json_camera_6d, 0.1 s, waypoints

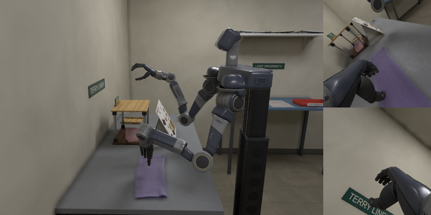R -175 -221 1610, -93 38 2, -37 -89 -25, 52, tips 15 13 125, 21 80 126, 4 80 125, -13 81 122, -28 83 109. L -66 286 1328, -1 96 28, -2 28 -96, 57, tips 15 -11 124, 21 -83 125, 4 -83 125, -13 -83 122, -28 -85 109. Base. Camera 1508, 0 -97 -24
{"right": {"position": [-0.175, -0.221, 1.610], "rotation": [0.072, 0.241, -0.968, -0.372, -0.894, -0.250], "gripper": 0.052, "thumb": [0.015, 0.013, 0.125], "index": [0.021, 0.080, 0.126], "middle": [0.004, 0.080, 0.125], "ring": [-0.013, 0.081, 0.122], "little": [-0.028, 0.083, 0.109]}, "left": {"position": [-0.066, 0.286, 1.328], "rotation": [1.000, 0.011, -0.013, -0.015, 0.281, -0.960], "gripper": 0.057, "thumb": [0.015, -0.011, 0.124], "index": [0.021, -0.083, 0.125], "middle": [0.004, -0.083, 0.125], "ring": [-0.013, -0.083, 0.122], "little": [-0.028, -0.085, 0.109]}, "base": [0.000, 0.000, 0.000]}

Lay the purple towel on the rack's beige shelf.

{"right": {"position": [-0.175, -0.221, 1.610], "rotation": [0.074, 0.244, -0.967, -0.375, -0.892, -0.254], "gripper": 0.052, "thumb": [0.015, 0.013, 0.124], "index": [0.021, 0.080, 0.126], "middle": [0.004, 0.080, 0.125], "ring": [-0.012, 0.081, 0.122], "little": [-0.028, 0.082, 0.109]}, "left": {"position": [-0.066, 0.300, 1.336], "rotation": [1.000, 0.010, -0.011, -0.013, 0.283, -0.959], "gripper": 0.058, "thumb": [0.015, -0.010, 0.124], "index": [0.021, -0.083, 0.125], "middle": [0.004, -0.083, 0.125], "ring": [-0.013, -0.083, 0.122], "little": [-0.028, -0.084, 0.109]}, "base": [0.000, 0.000, 0.000]}
